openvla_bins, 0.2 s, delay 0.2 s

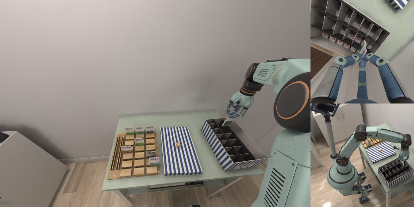R 444 66 596, 0 78 62, -11 -62 78, 0, tips 0 -9 146, 6 4 147, -6 4 146. Base. Camera 622, 0 -77 -64

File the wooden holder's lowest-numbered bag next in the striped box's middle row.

128 140 138 130 128 128 0 128 128 128 128 128 128 128 128 128 128 128 128
